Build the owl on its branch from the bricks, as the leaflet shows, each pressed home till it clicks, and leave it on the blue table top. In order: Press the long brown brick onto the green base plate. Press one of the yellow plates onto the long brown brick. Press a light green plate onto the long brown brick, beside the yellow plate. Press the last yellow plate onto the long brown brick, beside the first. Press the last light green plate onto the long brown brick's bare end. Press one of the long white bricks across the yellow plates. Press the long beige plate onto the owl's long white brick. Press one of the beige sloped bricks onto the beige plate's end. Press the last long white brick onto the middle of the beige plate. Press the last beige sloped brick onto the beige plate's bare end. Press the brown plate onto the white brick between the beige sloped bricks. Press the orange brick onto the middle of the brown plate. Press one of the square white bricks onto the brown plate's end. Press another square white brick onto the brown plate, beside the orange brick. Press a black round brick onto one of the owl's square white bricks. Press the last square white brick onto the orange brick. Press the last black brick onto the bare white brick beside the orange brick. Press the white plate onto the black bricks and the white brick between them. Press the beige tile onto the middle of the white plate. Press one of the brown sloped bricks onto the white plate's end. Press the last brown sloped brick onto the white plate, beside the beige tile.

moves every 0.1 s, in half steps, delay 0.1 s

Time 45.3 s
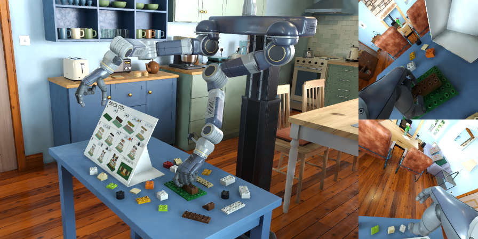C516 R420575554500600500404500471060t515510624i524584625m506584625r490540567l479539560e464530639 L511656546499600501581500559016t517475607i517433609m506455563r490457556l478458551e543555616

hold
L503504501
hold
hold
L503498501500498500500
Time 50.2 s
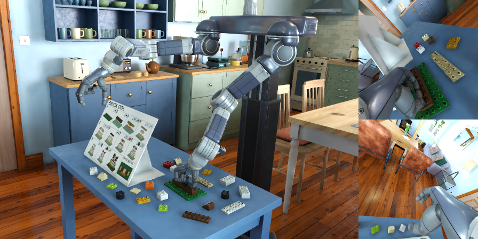C516 R421574554500600500404500471060t515510624i524584625m506584625r490540567l479539560e464530638 L513655542499600501559501420000t519464604i520447604m506457570r490460562l479461556e549577583

R498502497 L499502498500500500500
Li502510496m500500497r500500497l500499498
Lt500487493i502511494m500500497l500499498
Li501508496m500500497r500499498
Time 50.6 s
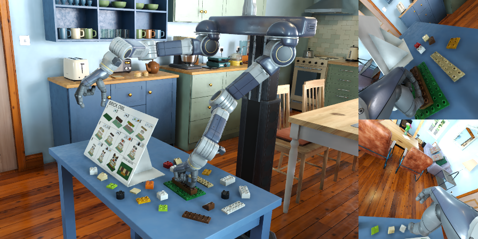C516 R420575554500600500404500471060t515510624i524584625m506584625r490540567l479539560e465530638 L512654541499600501559502419000t519460604i520449604m507457566r491460559l479460553e549578583

Lm500499498l500499499
L503504501i501508496m500499498r499499499l500499499
Lt500489495r499499499l500499499
L503500501i501507496m500499499l500499499
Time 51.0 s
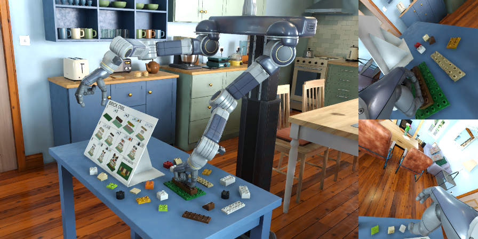C516 R420575554500600500404500471060t515510624i524584625m506584625r490540567l479539560e464530639 L512654541499600501559502419000t519460604i520449604m506456563r490459557l478459552e549577583

Lt500490494r500499499
L503498501t500492495i501505496r500499499
L507492500499498498500t500496498i501502499m500500499r500499499
L508486502498498497500t499503502i499495503m500501508r500502507l501502506
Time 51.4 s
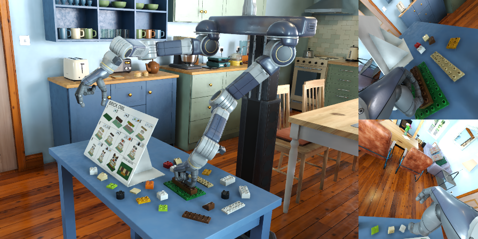C516 R420575554500600500404500471060t515510624i524584625m506584625r490540567l479539560e464530639 L513654541499600501559501419000t518459604i519448605m507455563r490458556l478458551e549578584

L507488503r500502507
hold
Lr500500502
Lm500500502r500500502l500500502
Lr500500502
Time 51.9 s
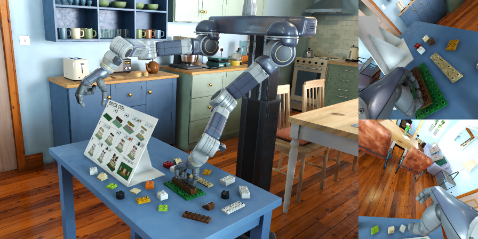C516 R420575554500600500404500471060t515510624i524584625m506584625r490540567l479539560e464530639 L514652541500600500560500420000t517462606i519444608m507456570r490460563l479460557e549577585

Lm500500502r500500502l500500502
L493498514m500500502r500500502
L478498532
L468498546500502500500m500500502e494490523
L466498550
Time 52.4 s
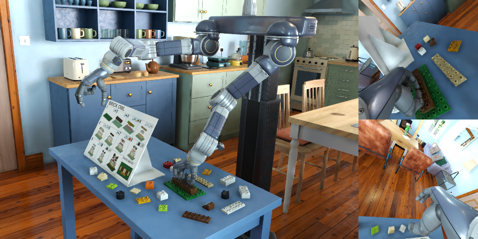C516 R420575554500600500404500471060t515510624i524584625m506584625r490540567l479539560e464530639 L511652544500600500560500420000t517462606i519444608m507456573r490460566l479460559e549577588

L476502536501502502500
L491510516
L501516502l500501500
L503520498
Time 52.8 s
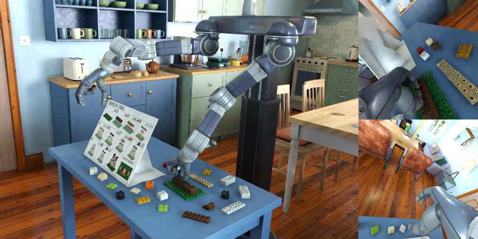C516 R420575554500600500404500471060t515510624i524584625m506584625r490540567l479539560e464530639 L506653552500600500559500419000t517462606i519444608m507456574r490460566l479460559e549576591

L504524499
L504532499
L504536499
L506536498t499500502i499499503
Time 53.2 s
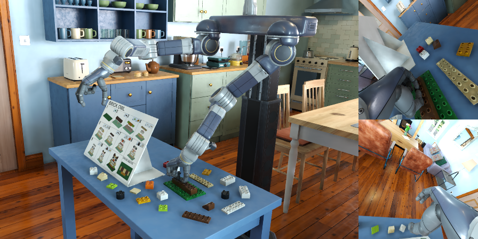C516 R420574554500600500404500471060t515510624i524584625m506584625r490540567l479539560e464530639 L505655552499600501559501419000t518462605i519445606m507456575r490460566l478461559e549577590

Li499498504
L506536498t499499503
Li499498505
Lt499499504i499497505
Li499497506
L509538499t498499504
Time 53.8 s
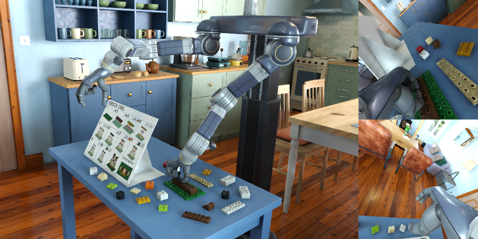C516 R421575554500600500404500471060t515510624i524584625m506584625r490540567l479539560e465530638 L505655552499600500559501419000t518463605i519445606m507456575r490460566l478461559e549577590

L507540500t498499504i499496506
L507542500t498499504
R498502497 L499502498500500500500
Lt497499505i498495506
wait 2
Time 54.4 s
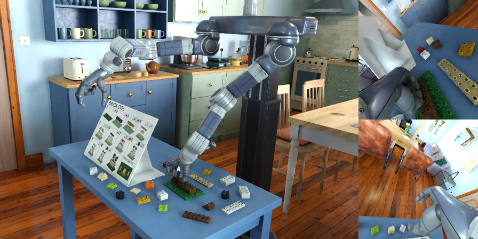C516 R420575554500600500404500471060t515510624i524584625m506584625r490540567l479539560e465530638 L505654552499600501559502419000t517461608i518444610m507456575r490460566l478461559e549577590

Lt498501501i499497502
Li499497501
Lt499502500
L507504503499502498500t499503499i499497500
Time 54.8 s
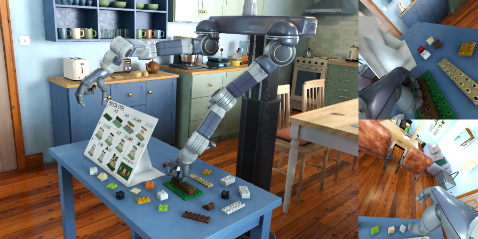C516 R420575554500600500404500471060t515510624i524584625m506584625r490540567l479539560e464530639 L505654551498600501559502419000t517460609i518443610m507456575r490460566l478461559e549577590

L512496504498502497500t499503499
L512494504t499503499
Li500499500
R504498502 Lt501500499i501502498
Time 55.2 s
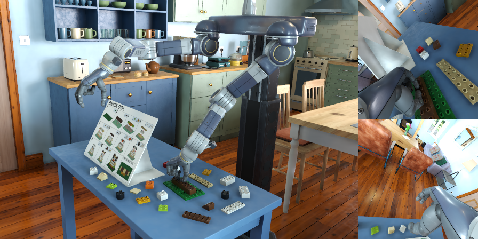C516 R420575554500600500404500471060t515510624i524584625m506584625r490540567l479539560e464530639 L506653552500600500559500419000t516463607i518441610m507456575r490460566l478461559e550577592

hold
Li500502499
L515494490500504500500
L534486479502506499500
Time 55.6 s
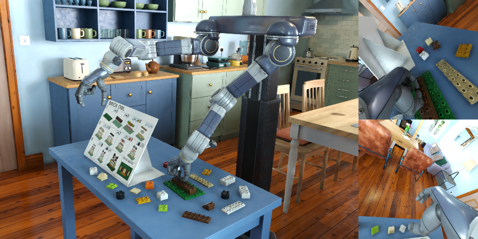C516 R420575554500600500404500471060t515510624i524584625m506584625r490540567l479539560e464530639 L506653552500600500558500419000t517463606i518443608m507456575r490460566l478461559e550577592

L533492480502506499500
L516506492
L504516499
L502520499
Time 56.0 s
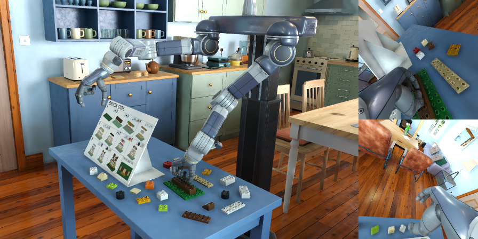C516 R420575554500600500404500471060t515510624i524584625m506584625r490540567l479539560e464530639 L511653549500600501555500417000t517463606i518443608m507456575r490460566l478461559e551578590

L503522501
L504528499e500500490
L504532499
L503532498
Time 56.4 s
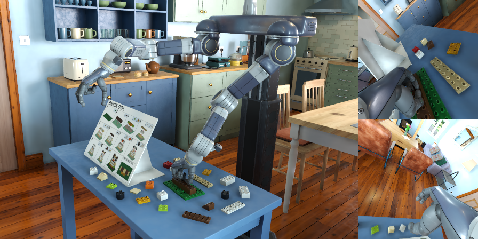C516 R420574554500600500404500471060t515510624i524584625m506584625r490540567l479539560e464530639 L511654549500600501555501417000t517462604i519445605m507456575r490460566l478461559e551578588

L504532495t501500503i499498505
Li499497506
Lt501501505
Li498495507
Lt500502506i498495508
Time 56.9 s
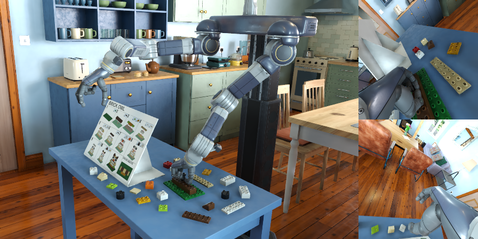C516 R420575554500600500404500471060t515510624i524584625m506584625r490540567l479539560e465530638 L511655549500600501555501417000t517461603i519446605m507456575r490460566l478461559e551578588

L507536496i498494508
L507540496t501503507i498494509
L507542496t500504507i497493509
Li497492509
L505532494t500505507i497491509
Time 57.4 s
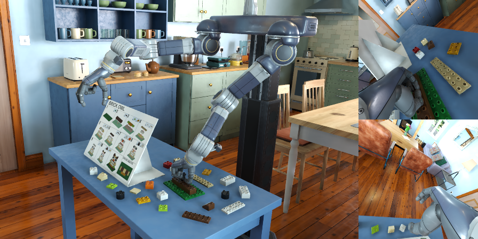C516 R421574555500600500404500471060t515510624i524584625m506584625r490540567l479539560e465530638 L511654549499600501555502417000t517461604i519447606m507456575r490460566l478461559e551578587

L505514494t501505507
L504498495i497490509
L505486497t501507505
L504484499i498491505
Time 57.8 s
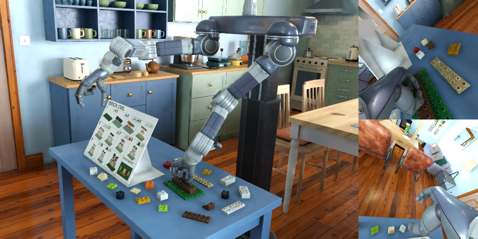C516 R420575554500600500404500471060t515510624i524584625m506584625r490540567l479539560e465530638 L511653548501600501555500417000t518463610i518443611m507456575r490460566l478461559e551578589

Lt500500498
Lt499497496i500502497
Lt499497496i501507494
Li502506494
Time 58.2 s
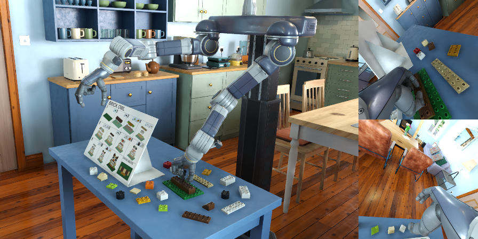C516 R420575554500600500404500471060t515510624i524584625m506584625r490540567l479539560e464530639 L511651548501600501555500417002t518464608i517438613m507456575r490460566l478461559e551578590

L499492498500496500500t500508499i500495496
L494480495500492500500t499516500i498485498e486488500
L486478490500484500500t498520503i497479502e482482498
L477484484500474500500
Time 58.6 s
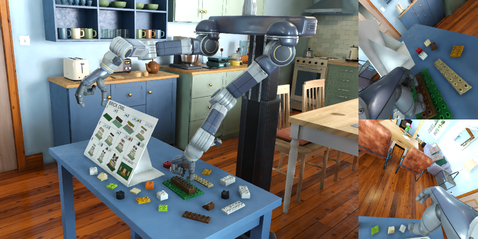C516 R420575554500600500404500471060t515510624i524584625m506584625r490540567l479539560e464530639 L510649547500600501559500419016t517475607i517431608m507456575r490460566l478461559e550577590

L471490479500468500500t499509502
L467492476500466500500
L465494478500464500500
L464496476498464501500
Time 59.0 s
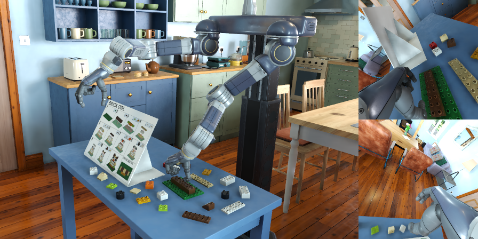C516 R420575554500600500404500471060t515510624i524584625m506584625r490540567l479539560e464530639 L503647543501600501577500436034t516486610i515420610m507456575r490460566l478461559e547574590

L464496476498464501500
L467496476498464501500e483482497
L465496478498466501500
L465498478500466500500
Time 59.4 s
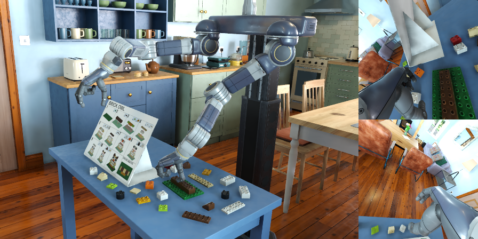C516 R420575554500600500404500471060t515510624i524584625m506584625r490540567l479539560e464530639 L495646537501600501591500459034t516487610i515420610m507456575r490460566l478461559e544570590

L464498476500464500500
L466500475498464501500
L465500478498464501500
L465500478498464501500e487484495
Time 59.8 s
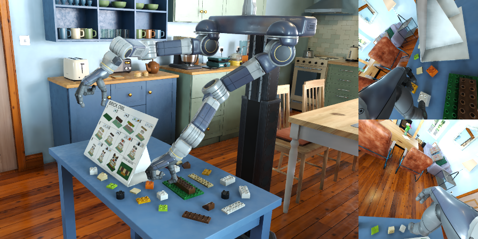C516 R420575554500600500404500471060t515510624i524584625m506584625r490540567l479539560e464530639 L486646532501600501599500485034t516487610i515420610m507456575r490460566l478461559e542568589

L465504478498464501500
L467504476498464501500
L467506476499464498500
L467508476499466498500
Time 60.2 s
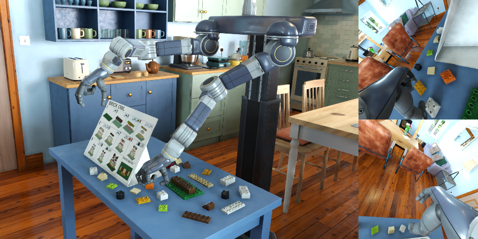C516 R420575554500600500404500471060t515510624i524584625m506584625r490540567l479539560e464530639 L478647527501600501599499513034t516487610i515420610m507456575r490460566l478461559e539565588

L469510480498468501500
L477512484498472501500
L486512490498478501500
L494512495498484501500
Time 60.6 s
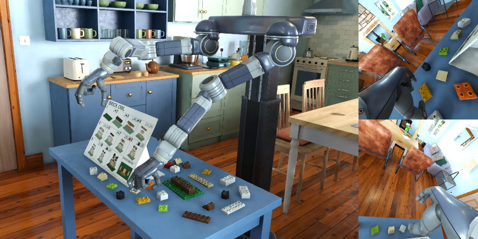C516 R420575554500600500404500471060t515510624i524584625m506584625r490540567l479539560e464530639 L472650523501600501594499535034t516487610i515420610m507456575r490460566l478461559e538563585

L499510498498490501500e498496489
Le496496491
L501500502
L503500501500500500500
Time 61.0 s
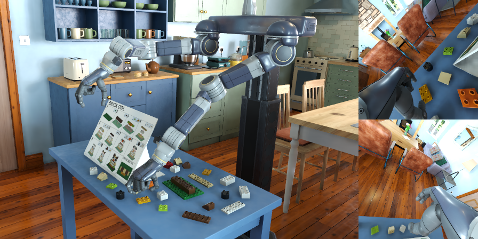C516 R420575554500600500404500471060t515510624i524584625m506584625r490540567l479539560e464530639 L471652522500600500591500541034t516487610i515420610m507456575r490460566l478461559e538563583

hold
hold
hold
L507514503
L508530502500498500500
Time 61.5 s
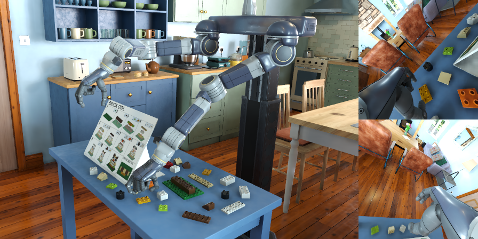C516 R420575554500600500404500471060t515510624i524584625m506584625r490540567l479539560e464530639 L471652522500600500591500541034t516487610i515420610m507456575r490460566l478461559e538563583

L507536500
L506532501
L504526502
L501514502
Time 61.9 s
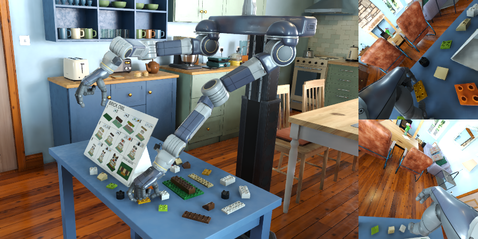C516 R420575554500600500404500471060t515510624i524584625m506584625r490540567l479539560e464530639 L472660522501600500591499542034t516487610i515420610m507456575r490460566l478461559e540566579

L504508502
hold
L506508501
Li500500501
